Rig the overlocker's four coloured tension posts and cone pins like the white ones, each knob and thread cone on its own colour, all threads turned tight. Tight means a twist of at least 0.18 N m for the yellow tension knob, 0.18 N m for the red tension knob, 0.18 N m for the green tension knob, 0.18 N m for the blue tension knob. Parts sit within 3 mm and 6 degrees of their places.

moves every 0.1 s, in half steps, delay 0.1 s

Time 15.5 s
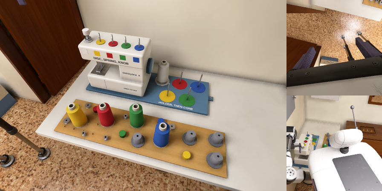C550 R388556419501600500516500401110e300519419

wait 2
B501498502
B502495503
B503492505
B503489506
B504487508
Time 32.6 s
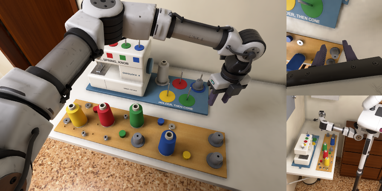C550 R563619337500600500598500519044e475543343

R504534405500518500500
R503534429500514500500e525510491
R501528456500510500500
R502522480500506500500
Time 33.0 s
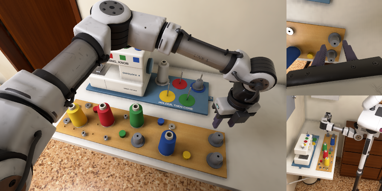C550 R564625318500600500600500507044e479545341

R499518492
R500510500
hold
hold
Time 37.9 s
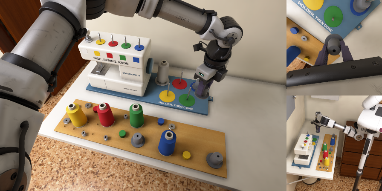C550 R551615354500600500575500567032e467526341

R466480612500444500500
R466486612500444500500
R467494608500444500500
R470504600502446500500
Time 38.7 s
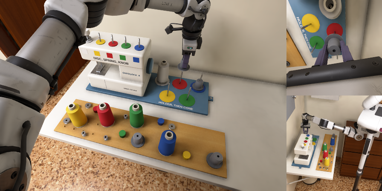C550 R540615390500600500514500599032e466533344

R500508500
hold
hold
R500500500
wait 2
R500510500
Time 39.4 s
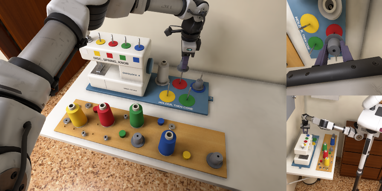C550 R540616390500600500514500599032e466533344

R502522500
R502526500
R502522500
R500516500
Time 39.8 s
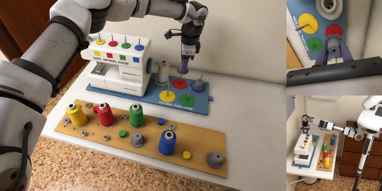C550 R541620390500600500514500599032e466535344

R500512500
R500508500
hold
hold
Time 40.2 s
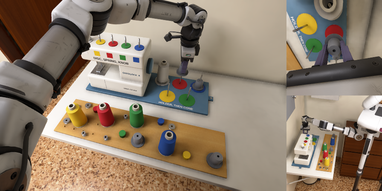C550 R541622390500600500514500599032e467537344

hold
R500518500
R500540500
R500560500e508528501
R500562500
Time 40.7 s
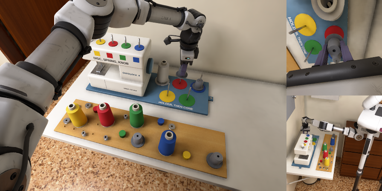C550 R541627390500600500515500599032e467539345

R500558500
R500550502
R500536502
R500522500502500500512
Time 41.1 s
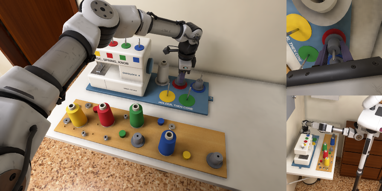C550 R541639390500600500515500599032e469546345

R500508500
hold
hold
hold
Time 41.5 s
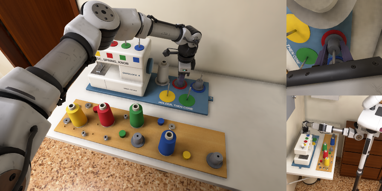C550 R540640390500600500515500599034e469547345

hold
R500500500
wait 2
R500480500
R500456500
R502426496500508500500e490450497
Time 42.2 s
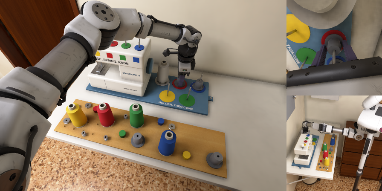C550 R540640390500600500515500599044e469547345

R501410486498516500500e485440496
R505402469500528500500e479432494
R509408449500536500500e479436494
R514426424500540500500e477438490
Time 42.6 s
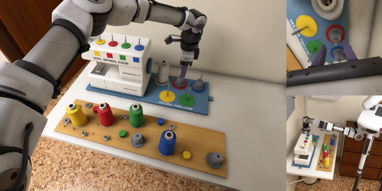C550 R541620386500600501528499596044e464532344

R515446410498540502500e483450490
R518466400498542502500e483470494
R519480395498542500500e486488499
R519494393500540500500
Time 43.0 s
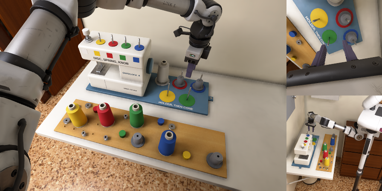C550 R545610368500600500554500584044e461525343

R519502391500540500500
R521508389500542500500e508514503
R519514391498542500500e513524505
R519520393498540500500
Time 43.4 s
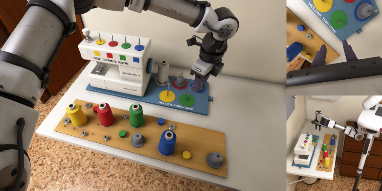C550 R548610348500600501573499568044e461525343

R521524395500540500500
R521526395500540500500
R519530395500540502500e545512491
R517534398500540502500e549512489
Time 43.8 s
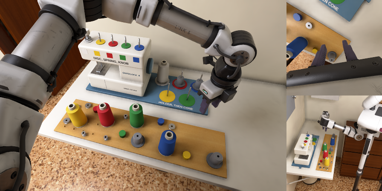C550 R553615324500600500591500541044e469529342

R519536397500542500500e553516486
R518538404498542500500e555520484
R517540412498540500500
R511534436500532500500
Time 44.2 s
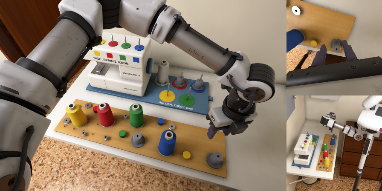C550 R556622304500600500599500513044e480533339

R508528459500524500500
R504522481
R501518494
hold
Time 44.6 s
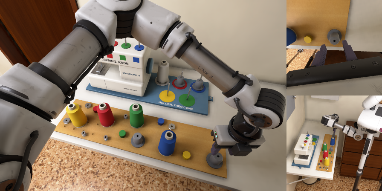C550 R558628297500600500600500499044e484535337

hold
hold
R502514500
R502530500
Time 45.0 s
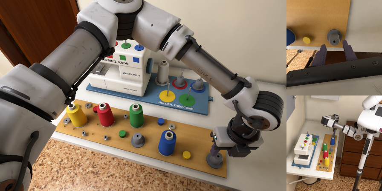C550 R558629297500600500600500499044e484536338

R500542500e510522499
R500544500e508520499
R500544500e508522499
R500540500500500500495e508524499
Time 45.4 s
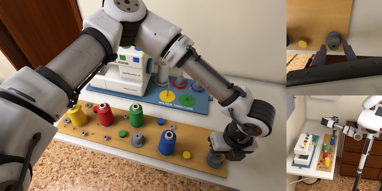C550 R558638296500600500600500499044e486541337

R500526502e504512500
R500512500
R500502500
R500500500500500500495
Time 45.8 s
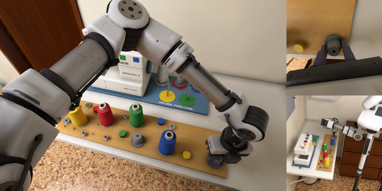C550 R558642297500600500600500499039e487543337

hold
R500500500500500500495
hold
hold
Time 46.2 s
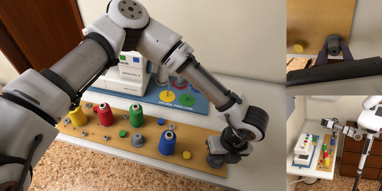C550 R558642297500600500600500499033e487543337

hold
R500482502
R497462508
R492448535
R487444564
